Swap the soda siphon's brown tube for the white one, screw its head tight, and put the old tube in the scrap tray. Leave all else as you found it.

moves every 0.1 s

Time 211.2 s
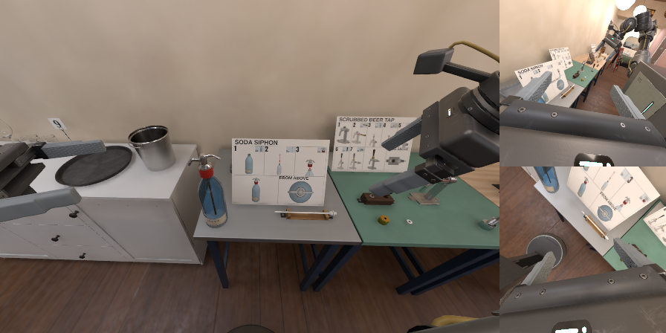C540 R559549309478590537556481581110e631489250 L442539298593507536536498407110e345581242

hold
R500497500 L500497500
R500490500e500491500 L500491500e500491500
R500481500e500482500 L500481500e500482500
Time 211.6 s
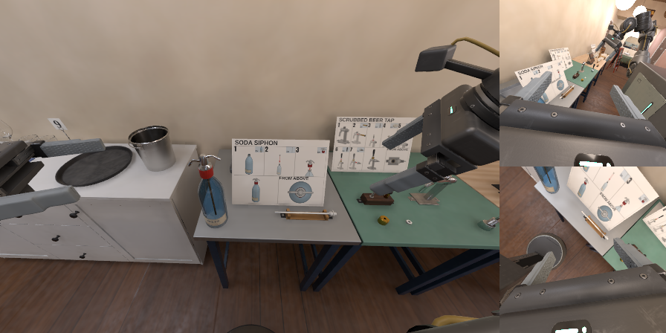C540 R559548309477590537556481581110e631490250 L442538298593507536536498407110e345581242

R500474500e500475499 L500474500e500474501
R500473499e499475498 L500472499e499473502
R500474499e499476498 L500474500e499474501
R500477500e500477500 L500477500e500477500
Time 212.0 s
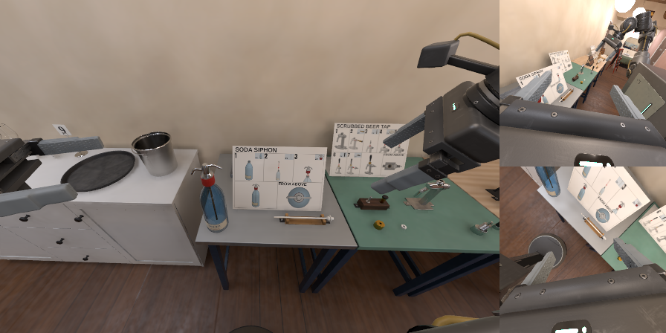C540 R559547309477590537556481581110e631490250 L442537298593507536536498407110e344580243

R500483501e501478503 L500483500e501482498
R500491501e501485503 L500490500e501489497
R500497500e501494502
hold
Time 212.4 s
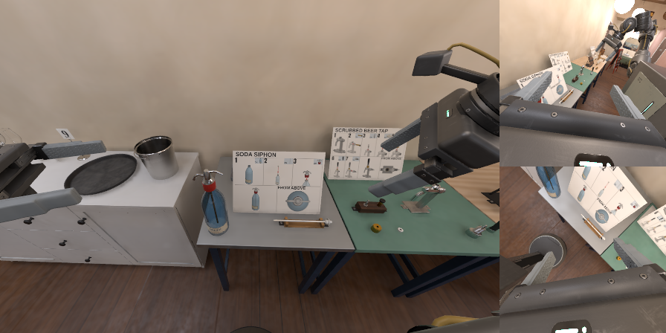C540 R559549309478590537556481581110e631489250 L442539298593507536536498407110e345581242

hold
hold
hold
B504500501
B514500504
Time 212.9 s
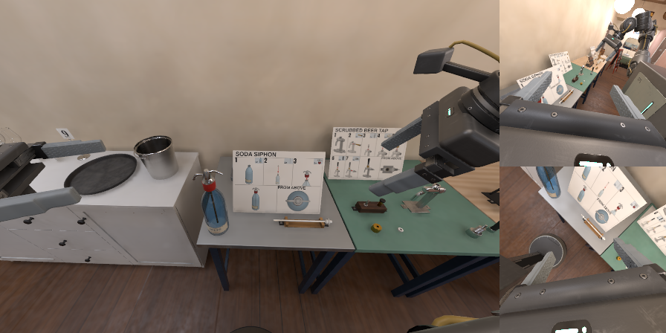C540 R559549309477590537556481581110e631489251 L442539298593507536536498407110e345581243

B529500507
B544500511
B554501513
B559501515
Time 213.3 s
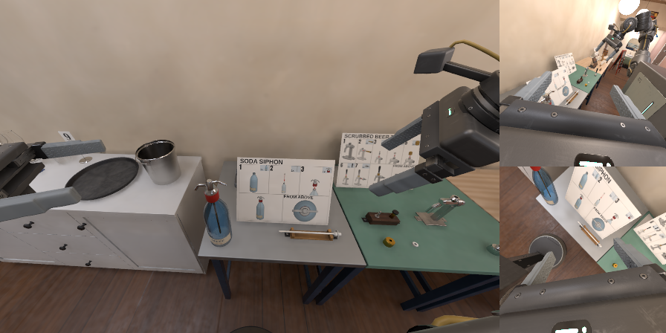C540 R559548309477590538556480581110e631489251 L442538298593507536537499407110e344581243

B558501514
B553501512
B543500511
B529500506
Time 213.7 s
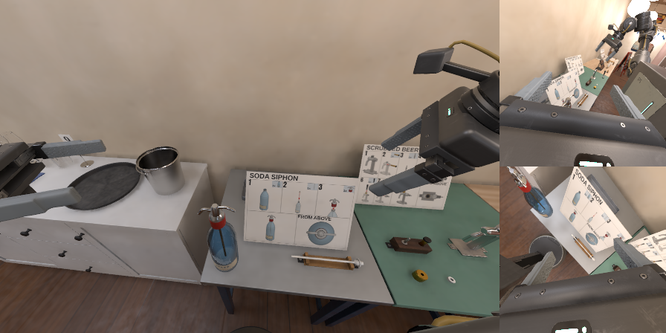C540 R559549309478590537556481581110e632489249 L442539298593507536536498407110e345580241

B514500503
hold
hold
hold
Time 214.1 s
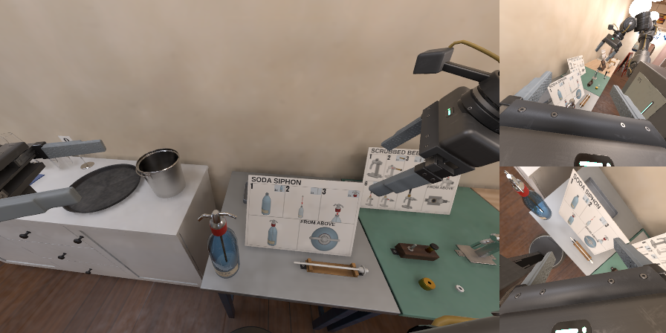C540 R559549309477590537556481581110e631489250 L442539298593507536536498407110e345581242

R500500500
hold
hold
hold
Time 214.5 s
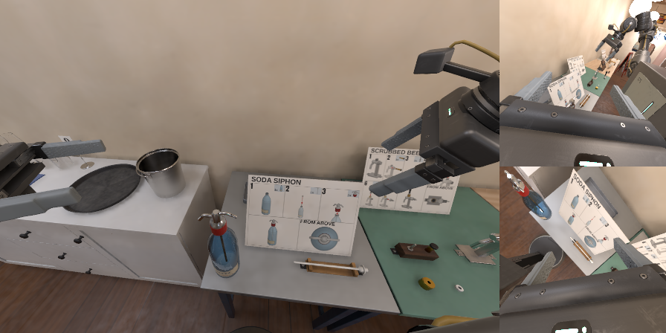C540 R559549309478590537556481581110e632489250 L442539298593507536537498407110e345580241

hold
R504502500501496504500 L505501498500501505500
R509505504501492509500 L509504500499502510495
R518511508501488514500e544558503 L516507502499503515500e497466523
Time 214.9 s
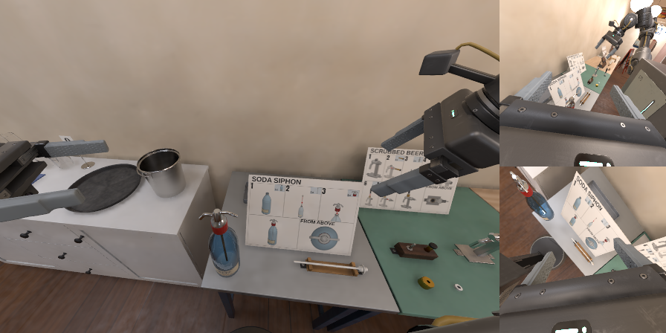C540 R561549309472589537553482583110e637495252 L443539298593512535535500406110e345577245

R525517511502486516500e547572501 L522509502500504517500e498457523
R526521511503485517500e543582503 L524510501500504518497e499449520
R518523509504485517500e534585509 L521511500500504517500e499445513
R510524508503486515500 L518511500500503516500e501444512
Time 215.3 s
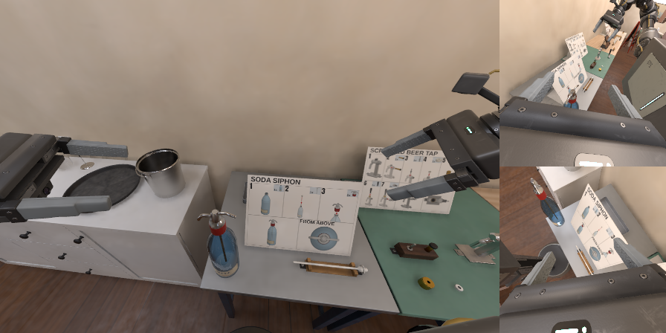C540 R568556313446578532539490591110e652524252 L451543298589533530530507405102e343559252

R505525508503487513500 L516511502500503515500e506450517
R504526508502488512500e503597541 L516511503501503515500e513457525
R501534509502487514500e493601539 L524515505500504519496e523458545
R493548509502485517500e487596519 L535522507500504527500e545445570
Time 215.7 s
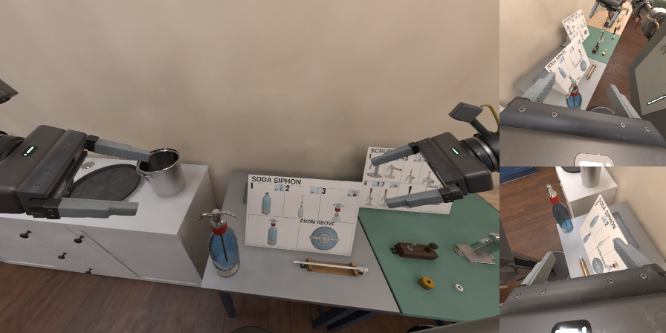C540 R570566316428566523524492597110e655561267 L458548299582550527523513404098e348542262

R483559507502484519500e489576493 L544529509499504535496e571430586
R473562504501486518500e490556484 L546534512499504539500e591425581
R465559502501489515500 L541537513497502539496e599425560
R457555500500491513500 L533539516494499538500e602428538
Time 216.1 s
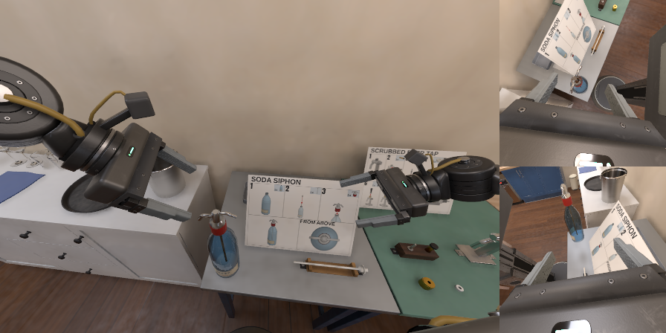C540 R560589318412547508507494600110e650586264 L474560303551583521510518402090e378516291

R451551499500493511500 L521541519490496536494e596438521
R447549498499494509500 L508544522486492532500e587455512
R445547498498495508500 L498540521485491526495e570474508
R444545498498496507500 L493531515487492518500e548488506
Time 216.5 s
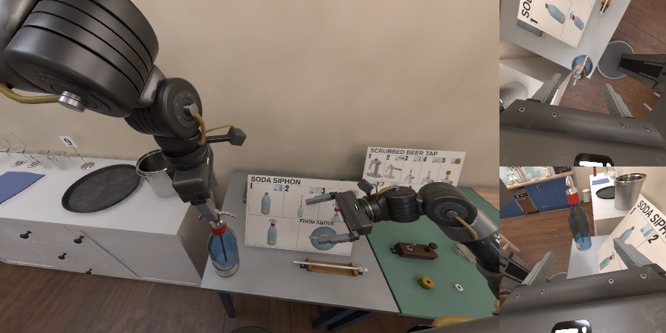C540 R541608318406534500498496600110e639606269 L479576311510599508513507401079e411497297

R442543497498498506500 L493519508491495511500e529496504
R439541495498498505500 L495510502e514499502
R439538494498498505500 L497503500
R440535495498499505500
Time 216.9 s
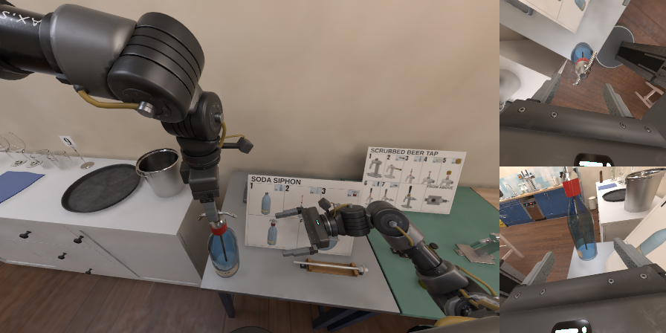C540 R519624316403526495494498600110e622624272 L478581313500600500517500401079e418496298

R446529496498499504500e452533502
R458520497499499503500
R472512499
R487506499
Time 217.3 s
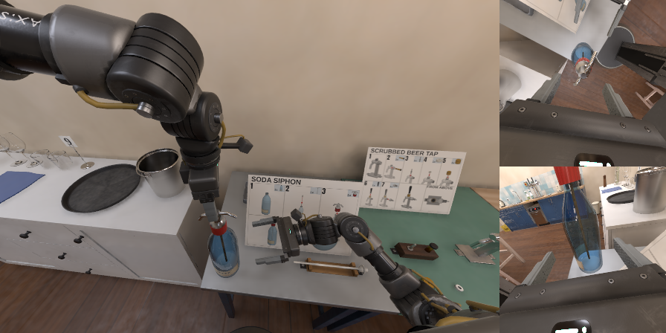C540 R502633314402521493493500600110e606634273 L478581313500600500517500401079e418496298

hold
hold
hold
hold
